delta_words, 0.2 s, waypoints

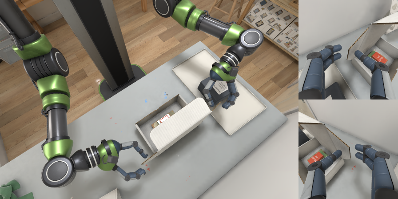R -57 539 -6, 85 47 -21, -23 -1 -97, 32, tips 0 -24 144, 12 25 146, -12 25 146. L 228 538 197, -11 47 -87, -99 0 12, 32, tips 0 24 144, 12 -24 146, -12 -24 146. Base. Camera 1497, -6 92 38, 100 6 0

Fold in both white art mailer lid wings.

R right 16 down 1 away 12 tipaway 0 close 16t500514496i500489497m500489497 L left 16 down 1 near 12 tipaway 0 close 4t500499501i500501501m500500501 B500500500
